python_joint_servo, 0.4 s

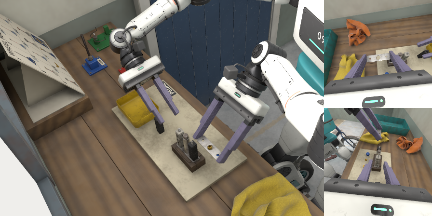R joints 93 31 -104 54 -24 82 -95, 541 -83 130, -26 79 -56, 95 31 0, 40. L joints 109 17 -100 121 -115 99 120, 474 78 153, 66 22 -72, 32 -95 1, 82. Torso joints 301. Camera 635 570 876, -8 -67 -73, -95 27 -14
right.servo_j([1.628, 0.535, -1.822, 0.950, -0.413, 1.425, -1.651])
right.gripper.move(0.040)
left.servo_j([1.907, 0.302, -1.751, 2.108, -1.999, 1.732, 2.099])
left.gripper.move(0.082)
torso.move(0.301)

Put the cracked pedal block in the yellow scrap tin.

right.servo_j([1.578, 0.508, -1.845, 1.024, -0.371, 1.302, -1.678])
left.servo_j([1.913, 0.336, -1.753, 2.149, -1.991, 1.738, 2.100])
left.gripper.move(0.072)
